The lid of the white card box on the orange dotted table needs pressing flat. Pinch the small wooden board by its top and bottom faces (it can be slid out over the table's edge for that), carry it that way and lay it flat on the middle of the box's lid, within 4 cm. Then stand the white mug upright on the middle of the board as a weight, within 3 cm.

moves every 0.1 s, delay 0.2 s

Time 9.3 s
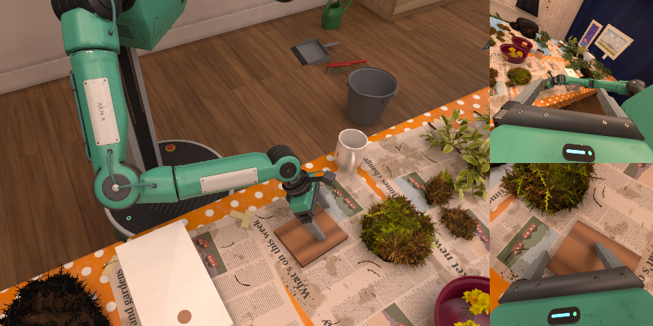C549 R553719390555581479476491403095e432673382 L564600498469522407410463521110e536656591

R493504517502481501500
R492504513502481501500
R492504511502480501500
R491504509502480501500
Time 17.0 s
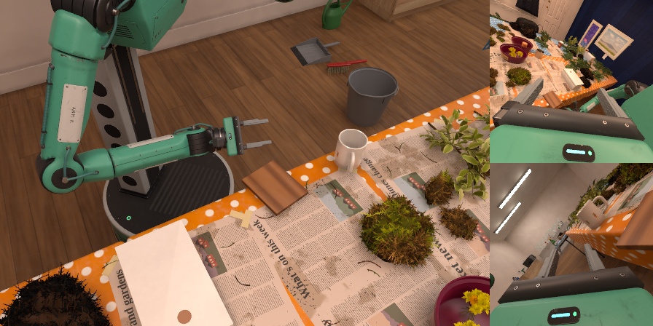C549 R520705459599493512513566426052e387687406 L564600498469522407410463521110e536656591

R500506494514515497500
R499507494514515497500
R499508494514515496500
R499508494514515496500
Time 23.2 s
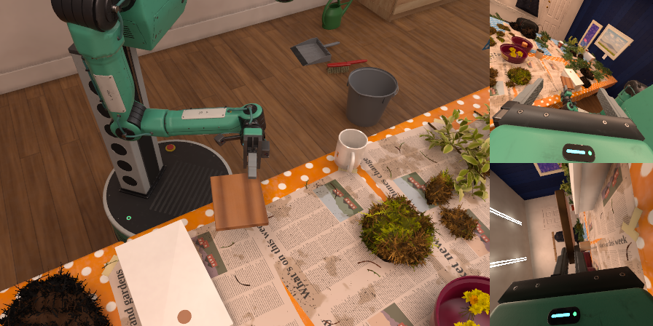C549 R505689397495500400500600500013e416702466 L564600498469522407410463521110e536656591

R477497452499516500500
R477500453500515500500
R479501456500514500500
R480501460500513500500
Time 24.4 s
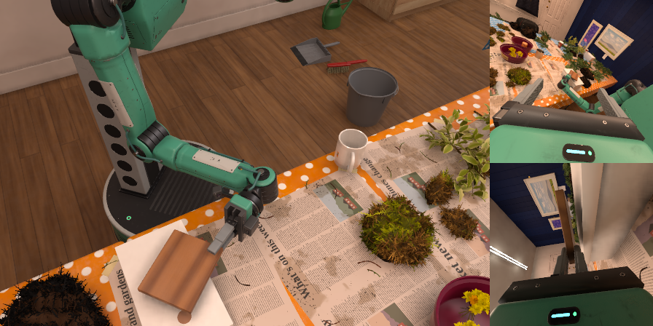C549 R483691349447500415501600500013e433701444 L564600498469522407410463521110e536656592

hold
hold
hold
hold
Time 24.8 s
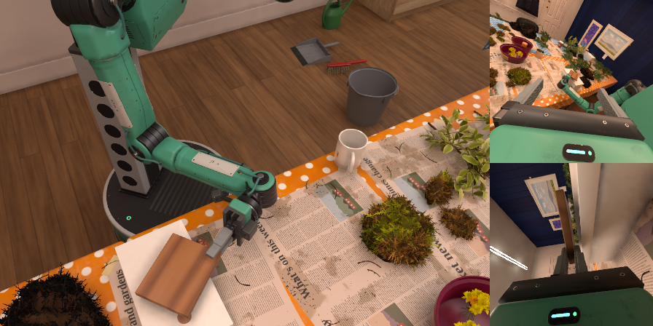C549 R483692348447500415500600500013e433701443 L564600498469522407410463521110e536656592

R499498501
R499498502
hold
hold
hold
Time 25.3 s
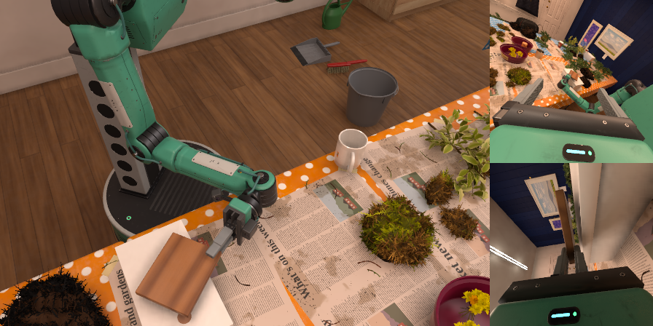C549 R483692348447500415500600500013e433701443 L564600498469522407410463521110e536656591

R499501500
R499504499
R499506499
R499506500
R499506500
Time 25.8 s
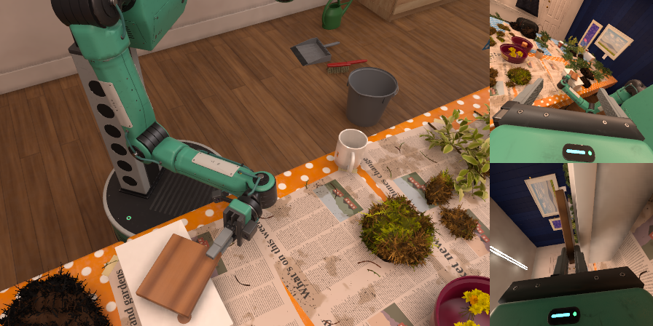C549 R483693348447500415500600500013e433701443 L564600498469522407410463521110e536656591

R499505500
R499502500
hold
hold
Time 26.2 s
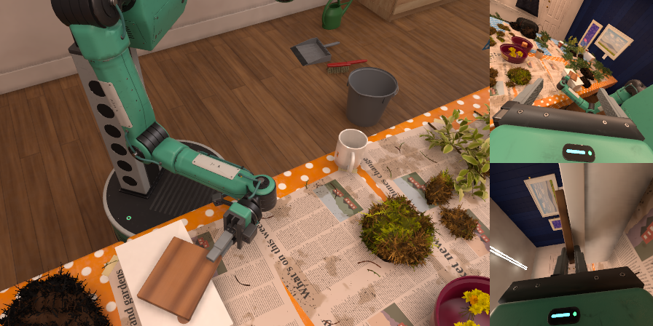C549 R483696348447500415500600499013e433701443 L564600498469522407410463521110e536656592

R499499500501500500525
hold
hold
hold
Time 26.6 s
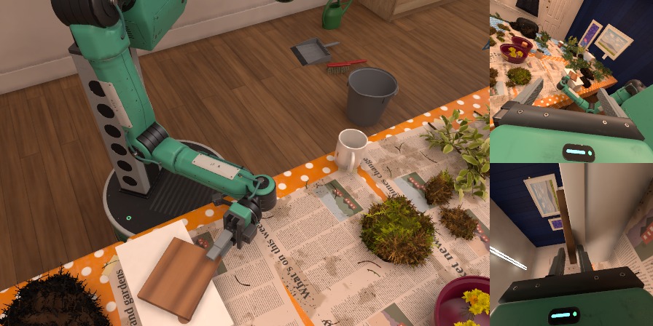C549 R483696348447500415500600500035e433701443 L564600498469522407410463521110e536656592

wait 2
R502500505
R506500511
R512499520
R517498527501499501500
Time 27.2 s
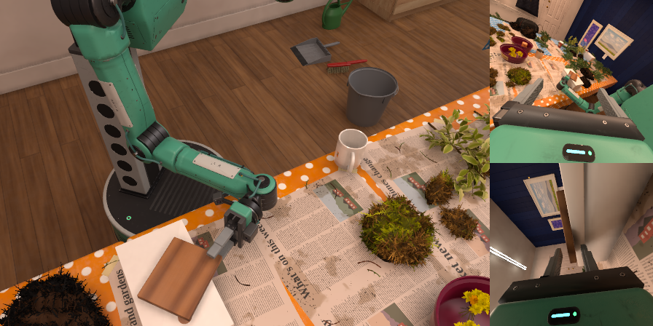C549 R484696349447500415500600500038e433701444 L564600498469522407410463521110e536656592

R522499530504496503500
R525498528508492505503e505499514
R524498524511490507500
R521499520511489508510
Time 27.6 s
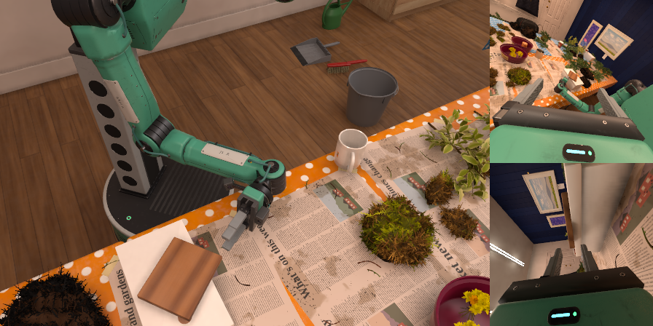C549 R492696361450502413497600505038e436701450 L564600498469522407410463521110e536656591

R521499519511488508500
R521497519511488508522
R521497520510488508500
R521496521509488509523
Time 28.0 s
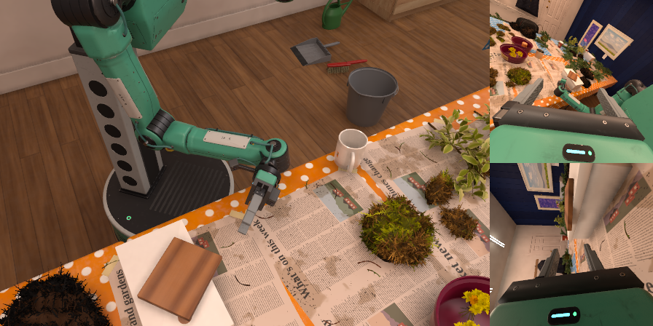C549 R502695370465512407483597520061e436701456 L564600498469522407410463521110e536656591

R521496521508487509500
R521495522508487509514
R520495522507487510500
R520495523506486510503e499500501
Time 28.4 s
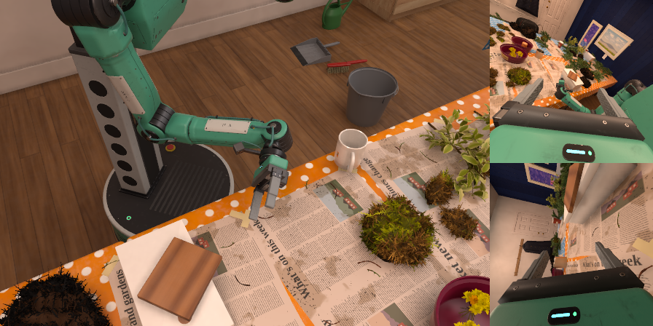C549 R512694379480521404465590527104e436701462 L564600498469522407410463521110e536656592

R519495523506486510500e498501498
R519495523506486510500e501500500
R520494524505486510500e501501493
R520495524504486510500e501501489
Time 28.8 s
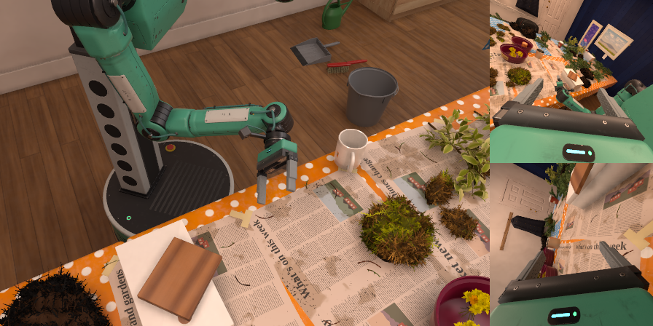C549 R521692390496529404446580526110e436701464 L564600498469522407410463521110e536656592

R519496524503486510500e502500496
R518496525503486510500e503499502
R518496525503485510500e504499504
R519496525502485510500
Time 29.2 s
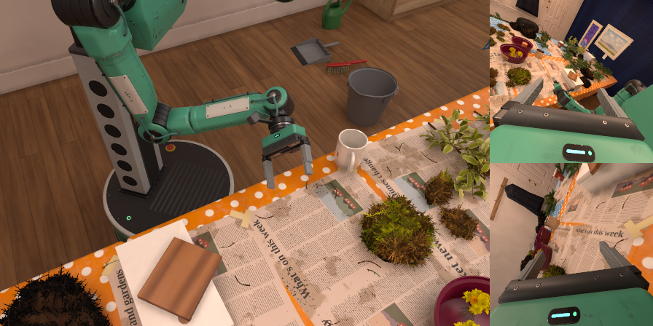C549 R530690401511535407429569517110e436701462 L564600498469522407410463521110e536656591

R518496525501485510500
R518497525501486510500
R517498526501486510500
R517499526500485510500e507499491
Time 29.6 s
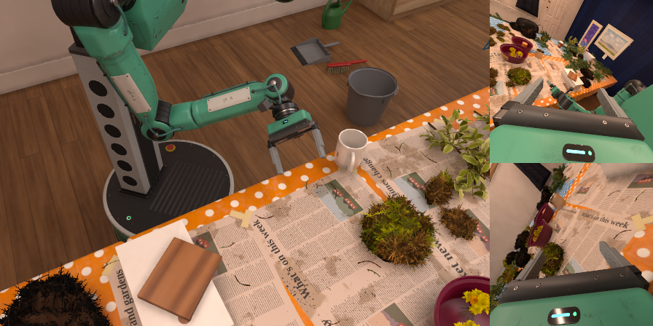C549 R538689412526540412417556501110e437700464 L564600498469522407410463521110e536656591

R517500525499485510500e507500480
R517500524499485510500e508499486
R516501524499485510500e508498495
R516502526499485510500
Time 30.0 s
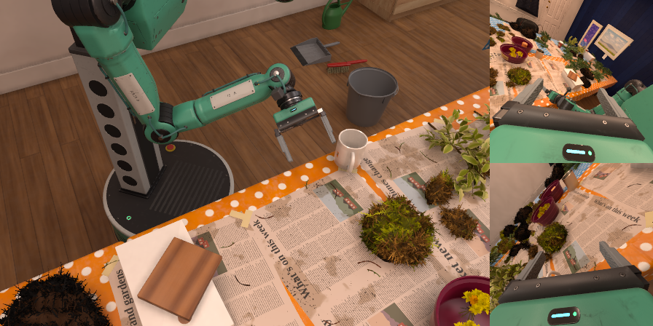C549 R546689423538544418411542482110e439700461 L564600498469522407410463521110e536656591

R516502526498485510500
R516503525498485510500
R516505524498485509500
R516506524498485509500
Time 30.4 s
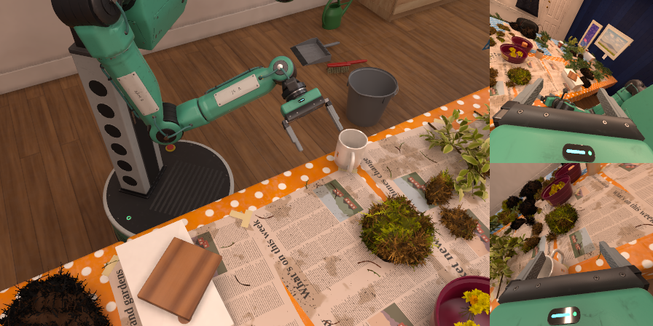C549 R554690435548549427412527461110e443699460 L564600498469522407410463521110e536656592

R515507523497485509500
R515507524496484509500
R515508523496484509500
R514507522497485508500
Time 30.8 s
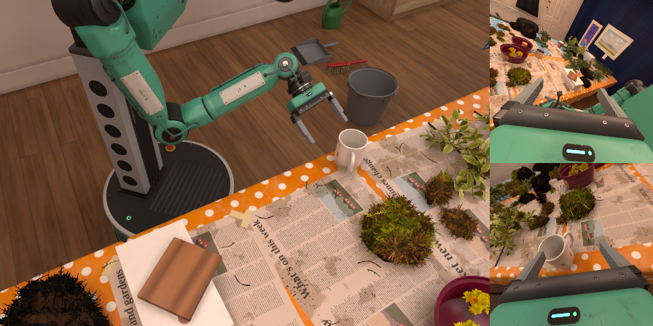C549 R561693445556553436420513441110e446698459 L564600498469522407410463521110e536656592

R511506517498489507500
R507504512499492505500
R503502506
R499500501500499500500
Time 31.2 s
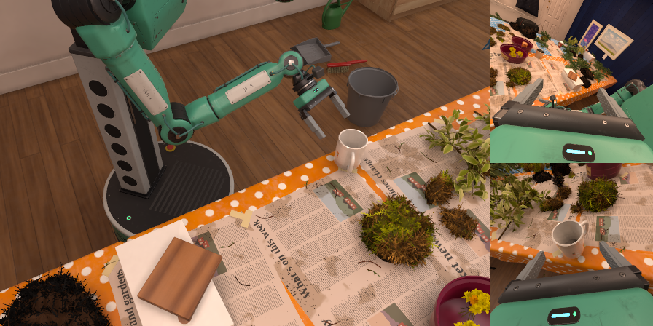C549 R567696454561557445432501426110e450697458 L564600498469522407410463521110e536656592

hold
R499499499
hold
R502502496
R506505491
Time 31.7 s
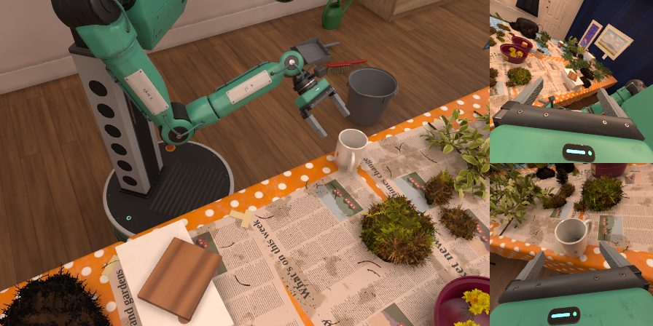C549 R567697455562557446434500425110e450697457 L564600498469522407410463521110e536656592

R512510484
R517515479
R520518478
R519518481
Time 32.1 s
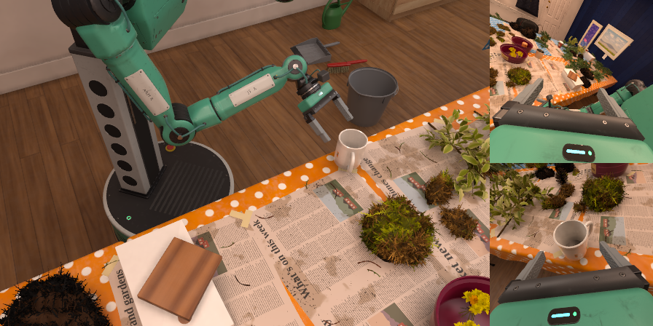C549 R571699452561557446434500425110e452696455 L564600498469522407410463521110e536656592

R514514486
R508508491
R503503495
hold
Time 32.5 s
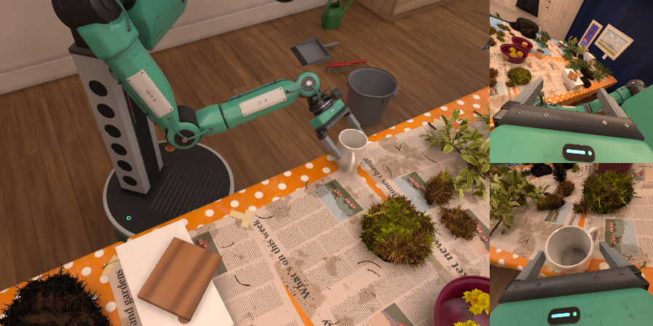C549 R579707444561557446434500425110e457695451 L564600498469522407410463521110e536656592

hold
R499499500500500500460
R499499500500500500460
R499499499500500500460
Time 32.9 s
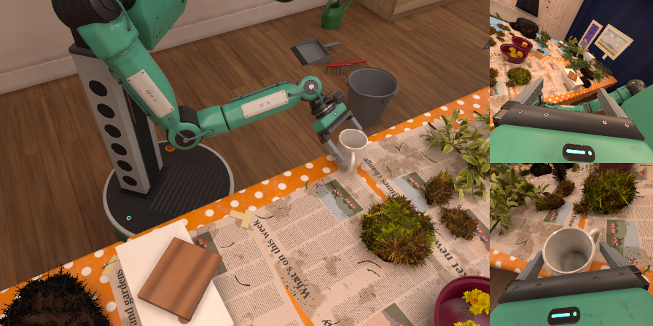C549 R580708442562557446434500425110e457694450 L564600498469522407410463521110e536656592

R499499499500500500460
R499499499500500500490
R499499499500500500490
R499499499500500500490
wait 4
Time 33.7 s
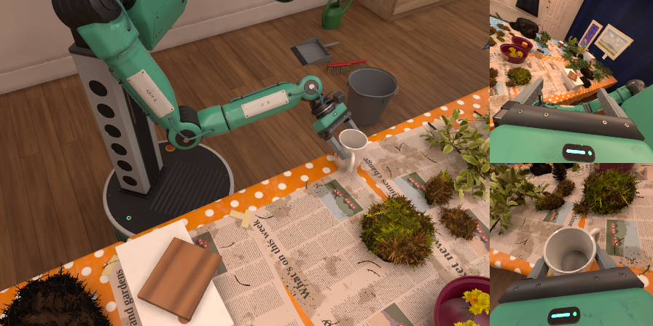C549 R580708442561557446434499425080e458694451 L564600498469522407410463521110e536656592

hold
hold
R499499498
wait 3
R499495500
R499489500
R498479499e504498503
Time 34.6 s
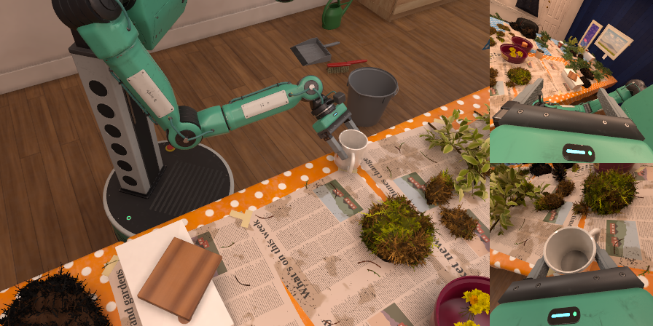C549 R580708442561557446434499425080e458694450 L564600498469522407410463521110e536656592

R496471496e505498502
R491467488500503499500
R484467478500505499500
R478469468500507500500
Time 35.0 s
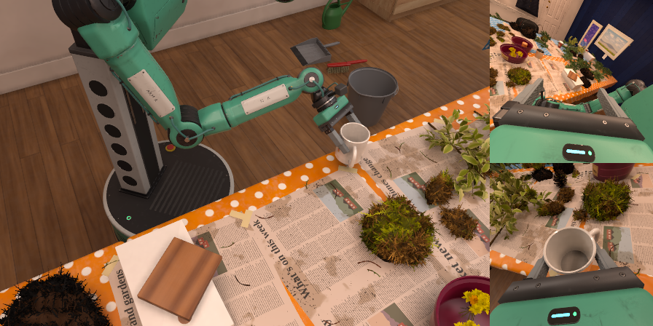C549 R579699441561558446434500425080e458694451 L564600498469522407410463521110e536656592

R474471462500508500500
R473472461499509500500
R473472461499509500500e497500488
R473471461500509499500e498500489
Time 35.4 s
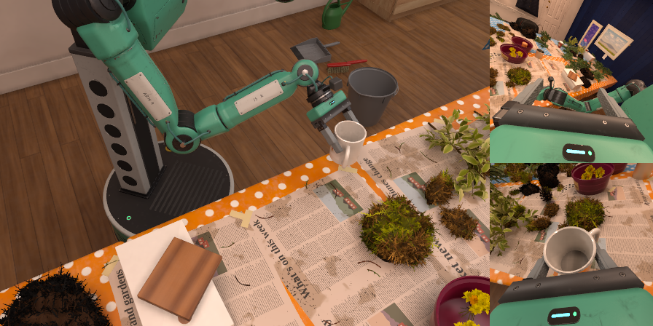C549 R570686427555558440426500433080e457694446 L564600498469522407410463521110e536656592

R472472461500509499500e499499487
R471475461499509500500e499499485
R468478461499510500500e497499485
R463485462500511500500e491501486
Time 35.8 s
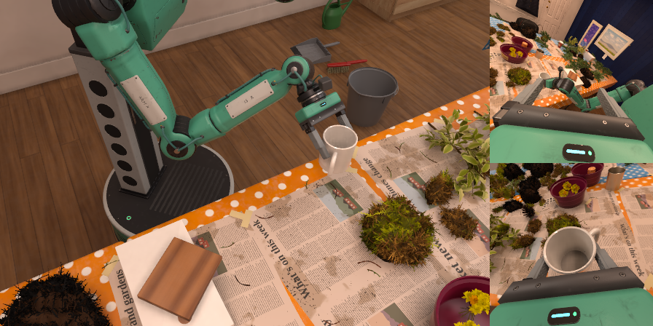C549 R558675410547557433418500443080e455695441 L564600498469522407410463521110e536656592

R459491464500511500500e485503487
R457496466499511500500e481505488
R456499467499511500500e479505489
R455499467500511500500e478504490
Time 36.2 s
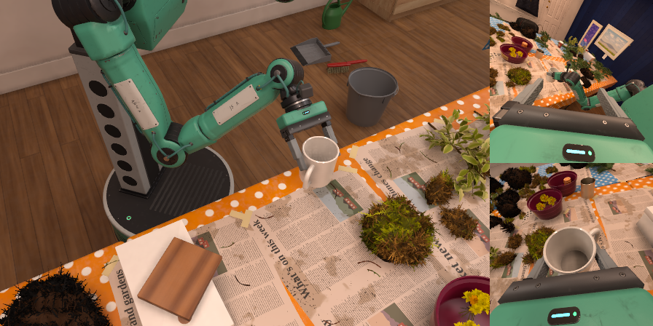C549 R542669394536558427410500456080e451695435 L564600498469522407410463521110e536656592

R455499467500512500500e478504490
R455500467500512500500e479503490
R455500467499512500500e479503490
R455499468499511500500e479502490
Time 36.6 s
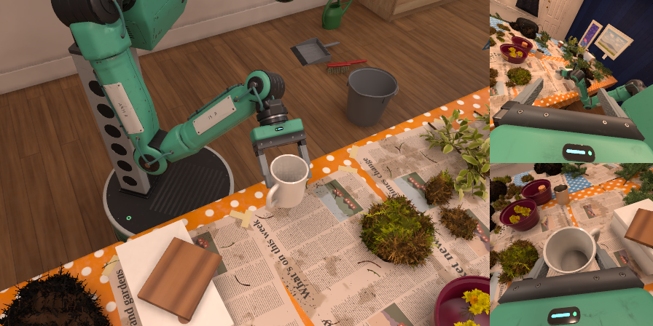C549 R524670380523558422404500472080e441697430 L564600498469522407410463521110e536656592

R455499468500511501500e479501490
R455499468500511500500e480500491
R455499469499512500500
R455500469499512500500
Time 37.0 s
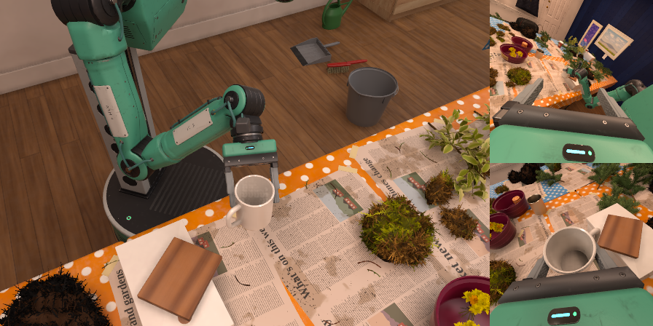C549 R504670366510558419401500488080e431699426 L564600498469522407410463521110e536656592

R456499469500511500500
R459500472500510500500
R464501475500509501500
R471504479500506501500e488500498
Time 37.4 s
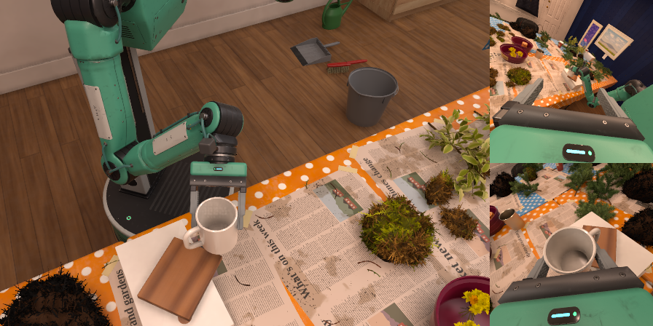C549 R485670352496558418400501505080e421698422 L564600498469522407410463521110e536656592

R476507482499504500500
R479509484499504500500
R482510485
R486508489500502500500
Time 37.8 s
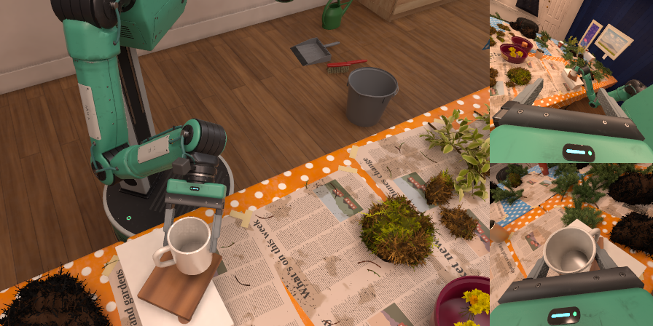C549 R474673342489557419401500514080e415698421 L564600498469522407410463521110e536656592

R491504494
R496501498
hold
R499498501
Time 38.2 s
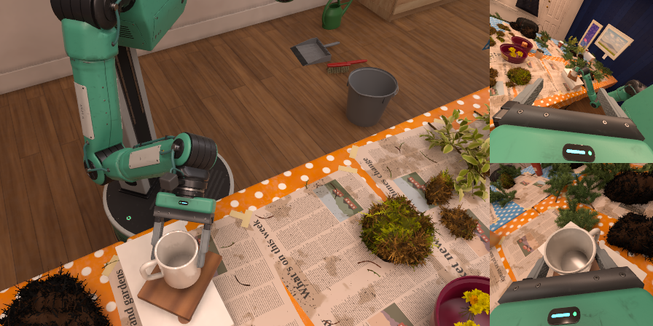C549 R469677338487558419401500516080e410698421 L564600498469522407410463521110e536656591

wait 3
R500498502
R500498503
hold
hold
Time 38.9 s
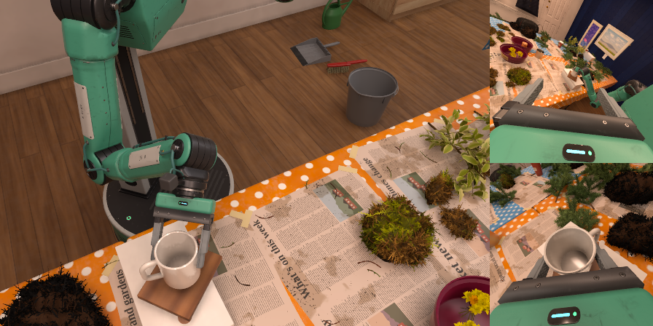C549 R469677338487557419401500516080e410698421 L564600498469522407410463521110e536656591

hold
R500501501
R500504502
R501505502
R501505502
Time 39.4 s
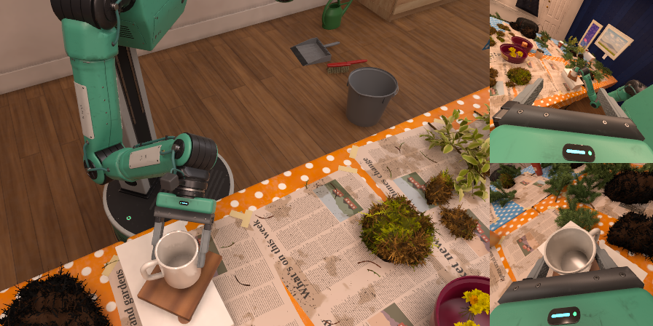C549 R469678338487558419401500516080e410698422 L564600498469522407410463521110e536656591

hold
hold
hold
R499499501500500500530
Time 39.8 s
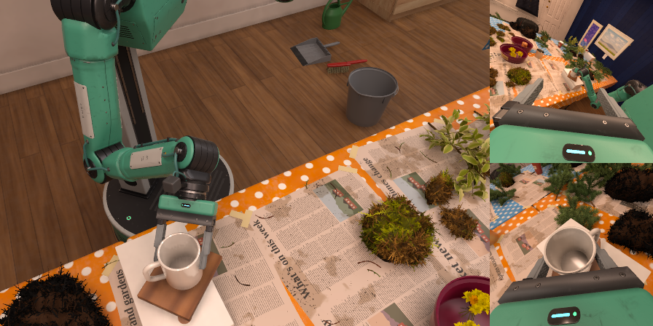C549 R470680339487557419401500516080e409699423 L564600498469522407410463521110e536656591

hold
hold
hold
R499498502
R500495506
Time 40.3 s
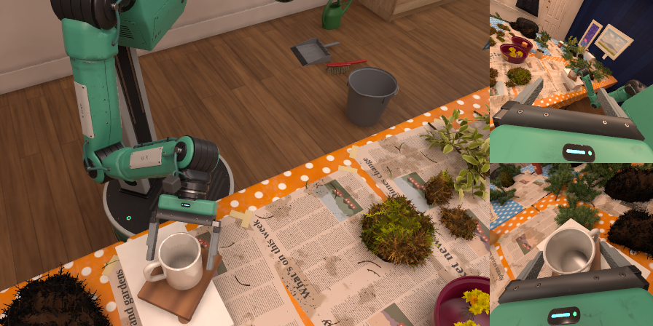C549 R470680339487557419401500516110e409698423 L564600498469522407410463521110e536656591

R502490514
R503484522
R504477530e516503507
R506471535e532506521
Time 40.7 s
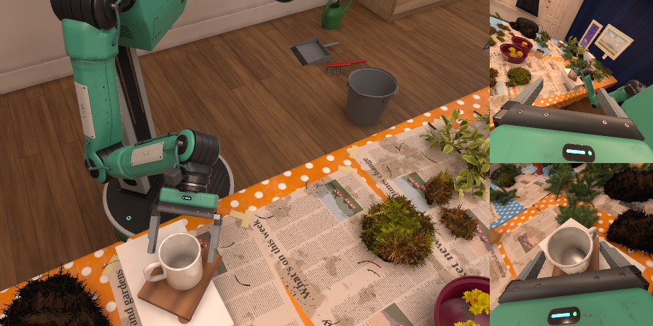C549 R470677343487558419401500516110e410699423 L564600498469522407410463521110e536656591

R506466536e548507533
R506463535e557504537
R505464530e558499535
R503467524e553494531
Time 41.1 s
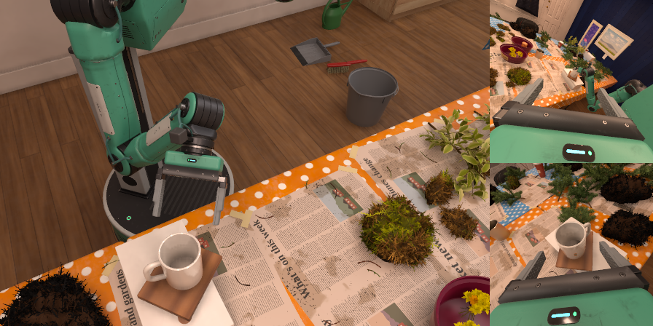C549 R473664357487558419401500516110e422701432 L564600498469522407410463521110e536656591

R502474518e541492525
R501483512e527494517
R500491506e515497509
Re506499503
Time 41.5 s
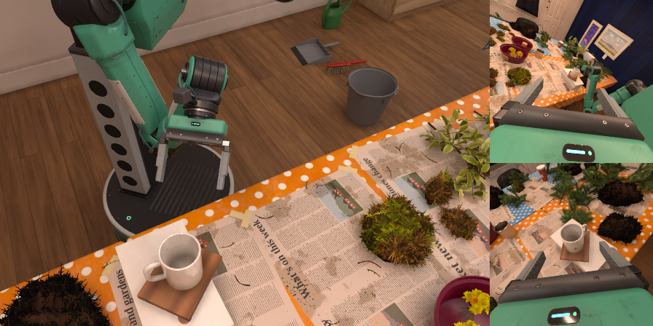C549 R474651367487558419401500516110e444699445 L564600498469522407410463521110e536656591

hold
hold
hold
hold
hold
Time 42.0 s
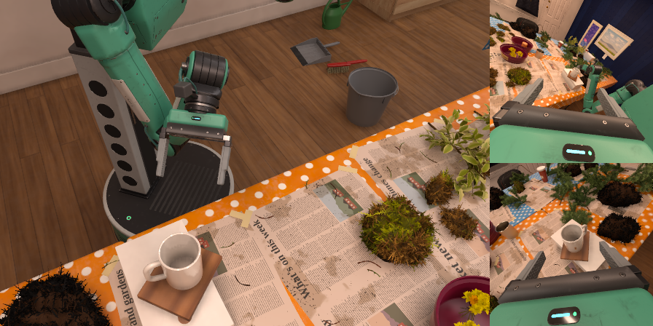C549 R474650368487557419401500516110e448698448 L564600498469522407410463521110e536656592

R499500499
hold
hold
hold
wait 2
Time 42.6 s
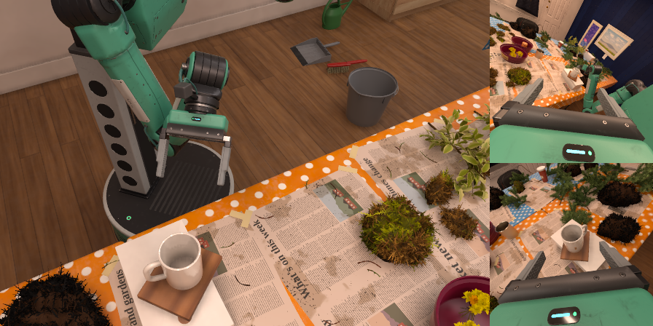C549 R474650368487557419401500516110e448698447 L564600498469522407410463521110e536656592

hold
hold
hold
hold
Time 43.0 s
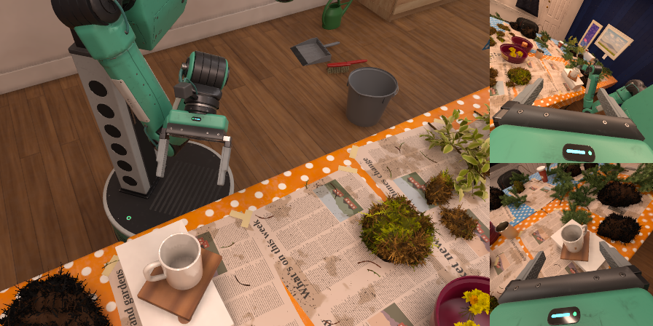C549 R474650368487557419401500516110e448698447 L564600498469522407410463521110e536656592

hold
hold
hold
hold
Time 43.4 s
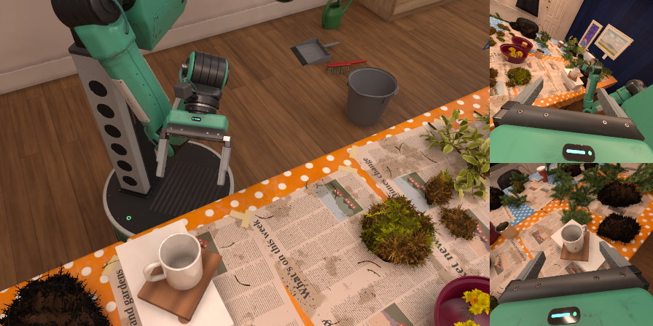C549 R474650368487557419401500516110e448698447 L564600498469522407410463521110e536656592

done
